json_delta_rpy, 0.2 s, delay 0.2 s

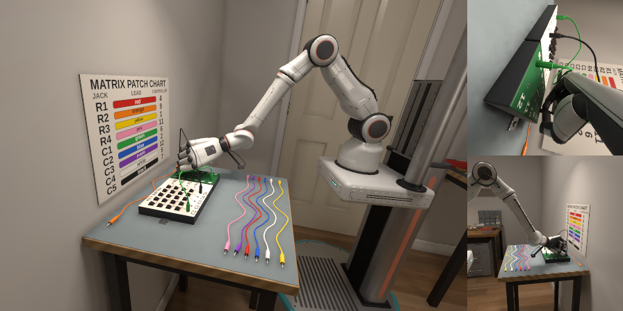R 801 55 43, 77 -34 -54, 44 89 6, 0, tips 19 53 155, 26 76 159, 9 64 89, -14 61 80, -31 60 72. Base. Camera 587 861 413, 0 -94 -34, -100 -3 9

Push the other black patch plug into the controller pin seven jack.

{"arm": {"position": {"x": 1.4, "y": 0.5, "z": 13.3}, "rotation": {"roll": 0.1, "pitch": -0.8, "yaw": -0.4}, "grip": 0.08, "thumb": {"thumb_x": -2.0, "thumb_y": -45.9, "thumb_z": 28.2}, "index": {"index_x": -8.0, "index_y": 42.0, "index_z": 28.2}, "middle": {"middle_x": 0.0, "middle_y": 0.3, "middle_z": 8.8}, "ring": {"ring_x": 0.0, "ring_y": -2.7, "ring_z": 9.1}, "little": {"little_x": 0.2, "little_y": -1.7, "little_z": 6.9}}}
